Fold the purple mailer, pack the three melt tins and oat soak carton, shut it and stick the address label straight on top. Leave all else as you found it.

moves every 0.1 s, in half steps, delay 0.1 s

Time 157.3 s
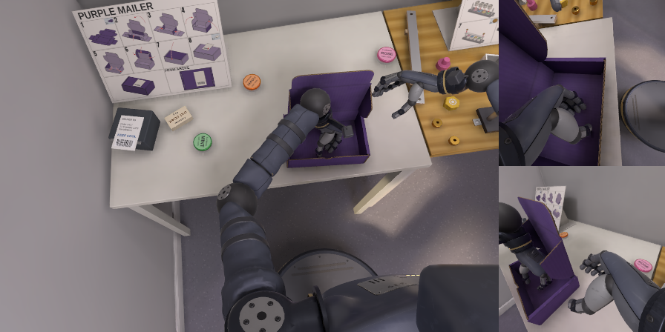C570 R580706367444577468450500587066t515506624i521587625m504587625r487588622l473589609e660668295 L538732344480588458425458448032t515476624i521430626m504429626r487429622l473427609e478683294

R499504506498500500500 Lr497478501
hold
Lm499485503
R501504506
Lr498480502
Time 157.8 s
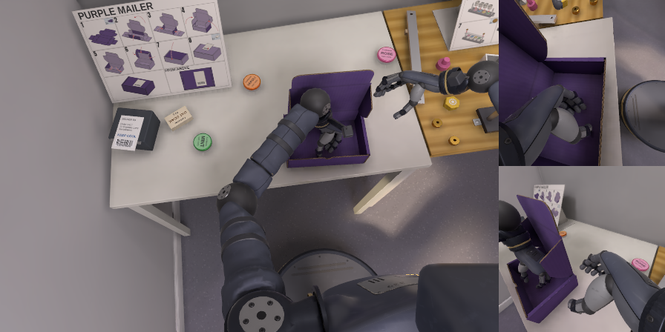C570 R580706367445577468450501587066t515506624i521587625m504587625r487588622l473589609e660668295 L538732344480588458425458448032t515476624i521430626m504429626r487427621l473427609e478683294

R500506508 Lm499486503r498481503
R500508510
R500506510
Lr498481503
Lr498481503
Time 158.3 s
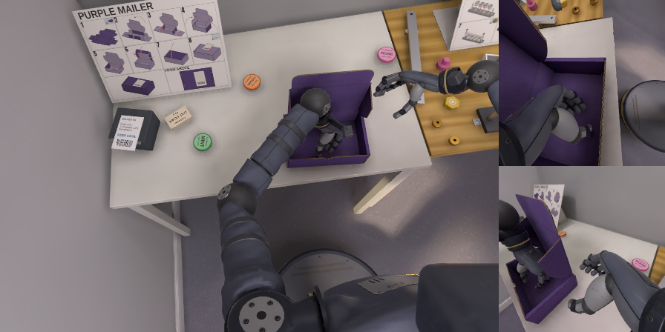C570 R580707368445577468450501587066t515506624i521587625m504587625r487588622l473589609e660669295 L538732344480588458425458448032t515476624i521430626m504429626r487428621l473427609e478683294

Lr498482503
R502504502t500499500i500502500m500502500r500502500l500502499 L493520496m499487503
R505504497501500496500 L493500495m499487502r499482503
R507502493503502495500t500497500i500503500m500503500r500503500l500503499 L495478495494498501500r499483503
R508500489505502495500 L497460495503492496500m499493501r499487502
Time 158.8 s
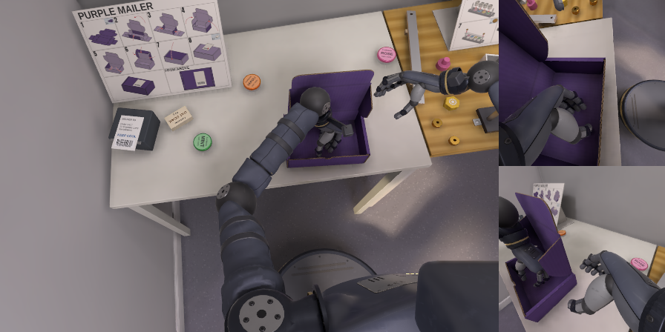C570 R581707367446578469451501587069t515505624i521589625m504589625r487590622l473592608e662668294 L537730343480588456426457449037t515476624i521430626m503419628r486417624l473427609e477683294

R507500485505502495500t500496500i500504500m500503500r500503500l500502499 L498448498511486494500t500501501i500499500m500504499l500499500
R508498481503502495500i500503500 L496448497516484491500m501510498r501512498
R507498483503502495500t500497500i500504500m500504500r500504500l500503499 L496454497516484491500t500502501i500498500m501509498r501515497l500498500
R507502485505502495500i500502500l500501500 L493464495516480493500t500501500r501513497
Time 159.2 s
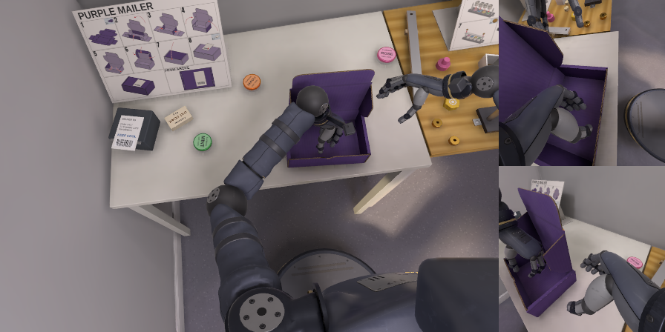C570 R583706364449581472452500588077t515501624i521593625m504592625r487593622l473594607e665666291 L537719343489593464430468437035t515478625i521429626m504426626r487422623l473426609e470683291

R507502485505502495500t500497500i500503500m500503500r500504500l500502499 L492474490515478495500m500502499e464506478
R509500485503504495500t500497500l500502499 L487482481517476497500
R507498485504502493500 L484486476519472498500t500505500i500495500m500496500r500496500l500495500
R507498485505502493500l499503499 L483488474519470496500t500507500i500494500m500494500r500494500l500494500
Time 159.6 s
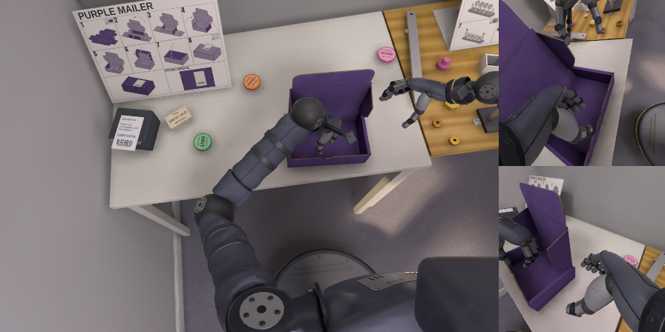C570 R584707362451584475454499589082t515498624i521596625m503595625r487596622l473594607e668665289 L536715341496597474440477423036t515478625i521428626m504428625r487427622l473425609e464685287

R507498485505502495500 L483490474517470495500t500505500i500496500m500496500r500496500l500496500
R509502485503502495500 L478490475517470497500t500510500i500490500m500490500r500490500l500490500
R509502485503502495500 L476490479515472499500t500504500i500496500m500496500r500496500l500496500
R507500485505502495500 L471494484512476500500t500511500i500489500m500489500r500489500l500493499
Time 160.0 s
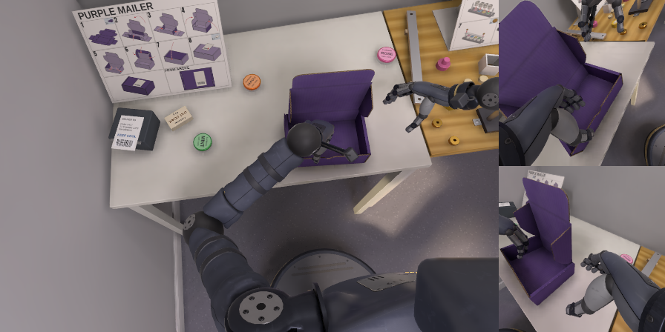C570 R586707358455587479455498589083t515497624i521596625m503595625r487597622l472597606e671662286 L531712336504599489461491408056t515488625i521418626m504417625r487417622l473414610e456690276

R507500485505502495500 L465496489510478500500t500503500i500497500m500497500r500497500l500498499
R507500485503502495500 L456498495506480501500t500510500i500490500m500490500r500490500l500491497
R507500485503502495500 L445500499504482503500
R507500485503502495500 L432502503503480505500
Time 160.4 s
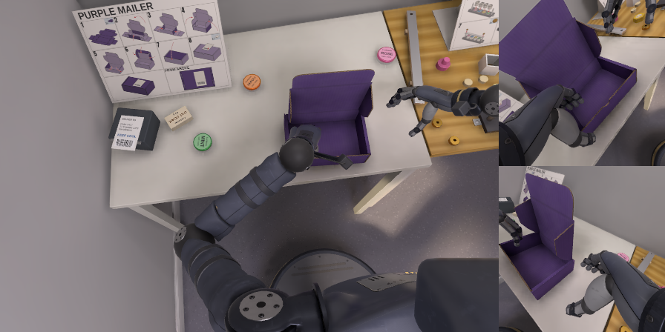C570 R588707355458589483457497590083t515497624i521596625m503595625r487597622l472597606e674660283 L522712335504600495476496403074t515497625i521408626m504408626r487408622l473407607e451690270

R507500485505502495500 L424500505503478505500i500499499
R509498485505502493500 L421500507504478503500
R507498485504502493500 L423500507505482503500
R507500485503502495500 L424502511503484505500
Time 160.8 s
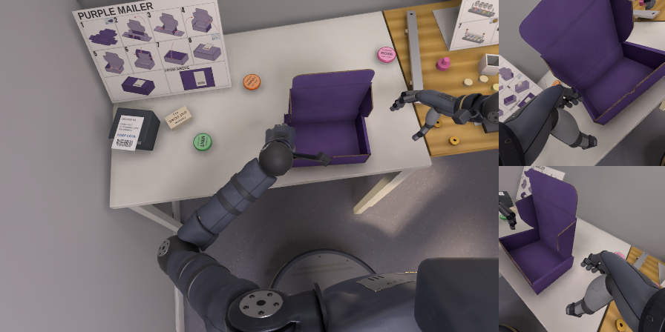C570 R590706352462592487458496591083t515497624i521596625m503595625r487597622l472597606e676658281 L505712336502600499491499400078t515499625i521407625m504407625r487406622l473406607e442687262

R507500485505502495500 L424502515502486502500
R509500487505502495500 L425502518502490502500
R509498487503502495500 L424502522502492502500
R507500485503502495500 L424502524
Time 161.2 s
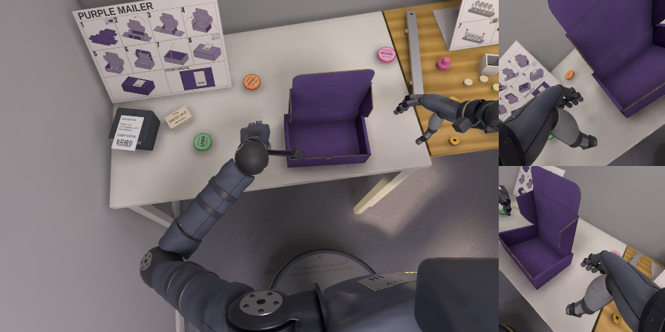C570 R592707350465593490459494591083t515497624i521596625m503595625r487597622l472597606e677657278 L491712339501600500499500400078t515499625i521407625m504407625r487406622l473406607e437684258

R507500485505502495500 L424502525500496500500e469468484
R507500485505502495500 L425502528
R507498485503502495500 L427500530
R507500485503502495500 L427502528502498500500
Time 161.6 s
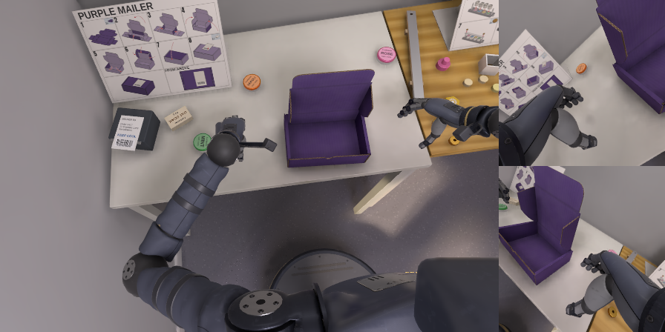C570 R593706347469595494460493591083t515497624i521596625m503595625r487597622l472597606e679655276 L474713345501600500501500400078t515499625i521407625m504407625r487406622l473406607e431678254

R509500485504502493500 L425502528
R509500485504502493500 L425504526500498500500
R507500485505502495500 L430506525
R507500485505502495500 L438514524500498500500
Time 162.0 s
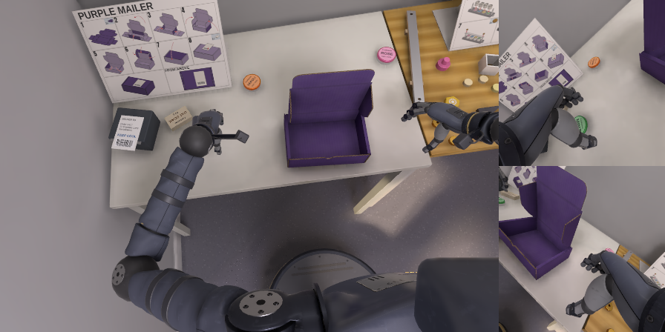C570 R595706344474596497461492592083t515497624i521596625m503595625r487597622l472597606e681654274 L458713351501600500502500400078t515499625i521407625m504407625r487406622l473406607e427674253

R507500485503502495500 L447524520
R509500485503502495500 L458534516
R509498485505502495500 L465542511
R507498485505502495500 L469546510
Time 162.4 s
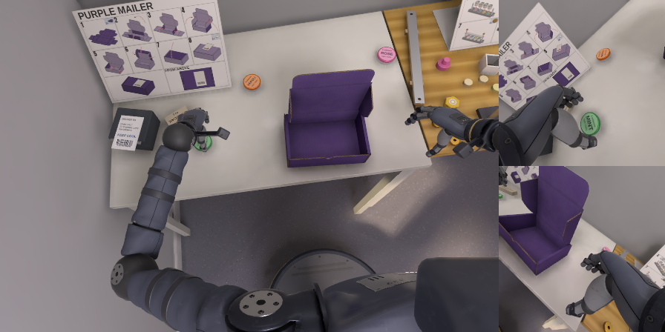C570 R598706341478597501463490592083t515497624i521596625m503595625r487597622l472597606e683652270 L447720355501600500503500400078t515499625i521407625m504407625r487406622l473406607e427674253

R505500487503502495500 L476542507
R504500493 L487526504
L496508501
hold
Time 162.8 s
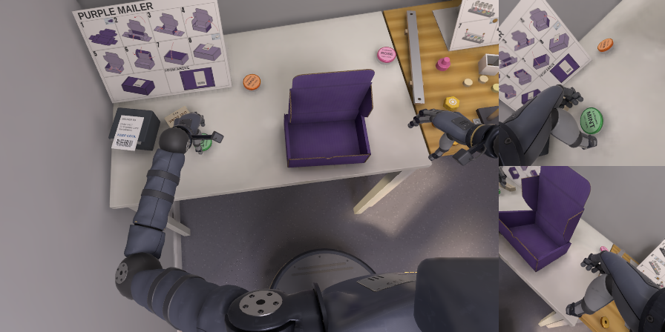C570 R598706339480598503463490592083t515497624i521596625m503595625r487597622l472597606e683651269 L443726356501600500503500400078t515499625i521407625m504407625r487406622l473406607e428675253

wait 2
L500500500500498500500
R500500498 L500498498
R501498496 L501494496
R501498494 L499494496
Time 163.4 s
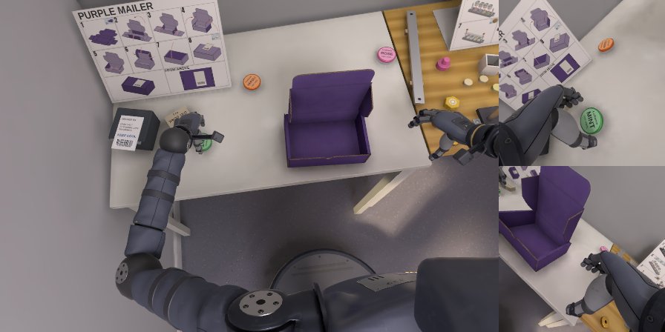C570 R598706339480598503463490592083t515497624i521596625m503595625r487597622l472597606e683651269 L444726356501600500504500400078t515499625i521407625m504407625r487406622l473406607e428675253

hold
hold
L500504500t500501500i500502501m500501500l500504502
L498524500t500497500i500505501m500505500r500505500
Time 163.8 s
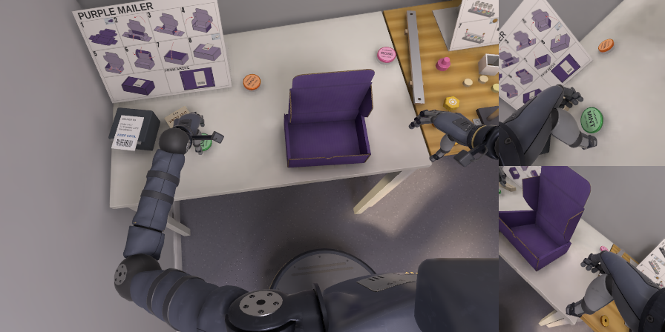C570 R599706338480598503463490593083t515497624i521596625m503595625r487597622l472597606e683650269 L443725356501600500504500400078t515499625i521407625m504407625r487406622l473406607e428675253

L498542500i500505500l500508502
L498544500m500505500l500508501
L500532500t500497500i500503500m500505500r500505500
L500516498i500505500m500505500r500505500l499505500
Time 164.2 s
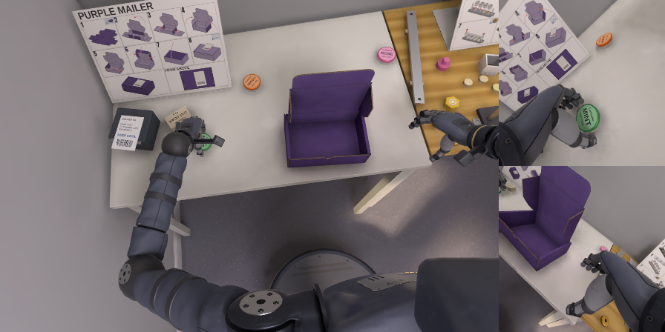C570 R599706338480598503463490592083t515497624i521596625m503595625r487597622l472597606e683650269 L443733356501600500504500400070t515497625i521413625m504412625r487411622l473415609e430678253

Lt500497500m500505500r500505500l500505500
L500500500t500497500i500504500m500505500r500505500l500505500
Li500505500m500505500r500505500l500505500
Lt500497500i500505500m500505500r500505500l500505500
